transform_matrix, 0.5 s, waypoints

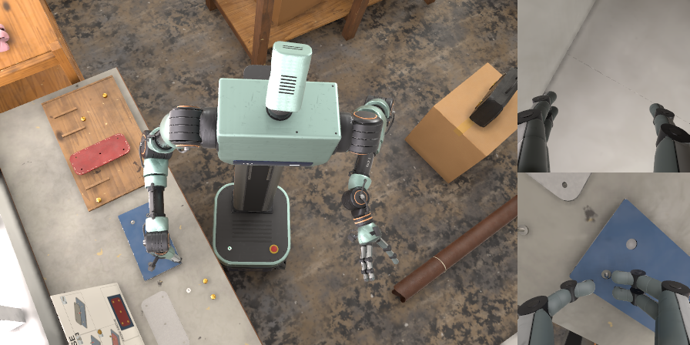R 311 -355 905, 2 -2 -100, -38 -92 1, 20, tips 0 -19 129, 12 18 130, -12 18 131. L 386 370 1171, 90 36 -23, -43 78 -45, 126, tips 0 75 145, 12 -74 147, -12 -74 147. Base. Camera 607 -118 2539, -37 6 -93, 0 100 7
right matrix: 0.924 -0.381 0.023 0.311 -0.380 -0.925 -0.019 -0.355 0.029 0.008 -1.000 0.905; gripper: 0.020; thumb: 0.000 -0.019 0.129; index: 0.012 0.018 0.130; middle: -0.012 0.018 0.131
left matrix: -0.015 -0.430 0.903 0.386 -0.505 0.782 0.364 0.370 -0.863 -0.450 -0.229 1.171; gripper: 0.126; thumb: 0.000 0.075 0.145; index: 0.012 -0.074 0.147; middle: -0.012 -0.074 0.147
base: 0.000 0.000 0.000

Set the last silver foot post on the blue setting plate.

right matrix: 0.895 -0.369 0.250 0.375 -0.370 -0.928 -0.047 -0.294 0.250 -0.050 -0.967 0.942; index: 0.012 0.017 0.130; middle: -0.012 0.017 0.131
left matrix: -0.015 -0.430 0.903 0.385 -0.505 0.782 0.365 0.371 -0.863 -0.450 -0.229 1.171
